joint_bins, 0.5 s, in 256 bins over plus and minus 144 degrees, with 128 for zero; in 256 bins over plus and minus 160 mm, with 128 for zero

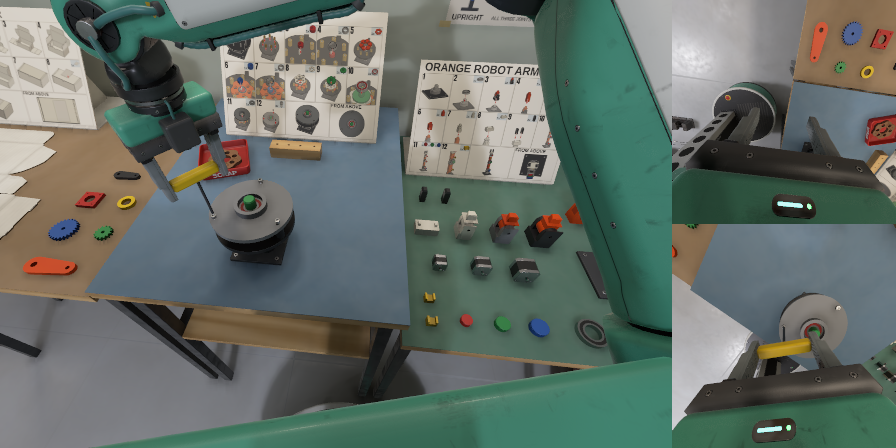R joints 122 -3 -105 86 -57 78 46, 487 152 191, 1 0 -100, 59 -81 1, 71. L joints 108 79 -77 123 111 -113 -56, 400 398 236, 0 0 -100, 96 -27 0, 70. Torso joints 499. Base. Camera 130 -7 486, 63 -9 -77, -14 -99 0

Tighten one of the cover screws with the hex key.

122 129 135 128 121 135 75 142 128 128 128 128 128 128 128 163 129 128 128 128
